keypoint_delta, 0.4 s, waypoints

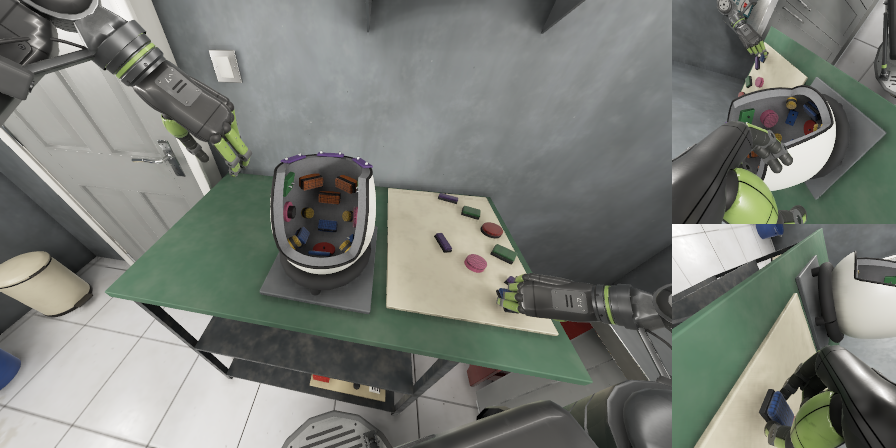R 381 455 243, 7 84 54, -99 -1 14, 13, tips 15 27 124, 15 65 125, 6 44 63, -10 41 57, -22 41 52. L -201 181 355, -12 91 40, -95 -22 23, 43, tips 15 -18 124, 24 -76 125, 6 -76 125, -10 -40 66, -21 -39 59. Base. Camera 502, 0 68 74, 100 0 0

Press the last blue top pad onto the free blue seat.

R499495501486501501511501497t502524493i504477492m500501500r500500500l500500499 L500500500495500502503502500t500499500i499501500m500501499r500500499l500501499 B500500500
